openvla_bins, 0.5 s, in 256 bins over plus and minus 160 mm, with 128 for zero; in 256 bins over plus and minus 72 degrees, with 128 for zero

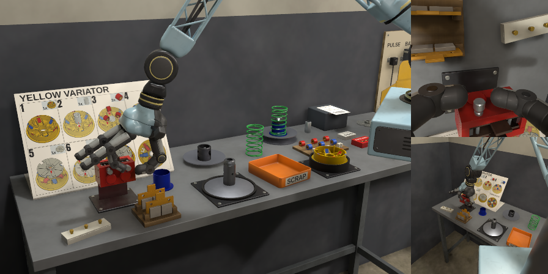R -192 87 1135, -31 93 20, -84 -17 -52, 24, tips 0 -25 158, 30 125 157, 0 22 160, -30 125 157. Camera 568, 0 -94 -33

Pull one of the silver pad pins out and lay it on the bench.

125 126 134 128 128 128 41 128 129 128 128 128 128 128 127 128 128 128 128
